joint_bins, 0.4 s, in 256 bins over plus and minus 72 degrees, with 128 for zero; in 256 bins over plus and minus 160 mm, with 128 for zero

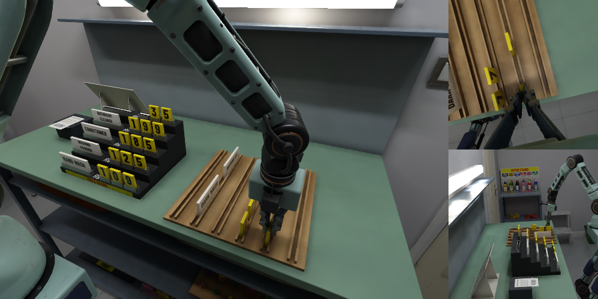R joints 41 30 -12 110 23 36 -69, 367 -357 65, 17 0 -99, 0 -100 0, 7. Torso joints 373. Base. Camera -7 -391 505, 78 32 -53, 39 -92 1

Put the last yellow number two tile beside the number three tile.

124 119 125 128 124 135 135 0 128 128 128 128
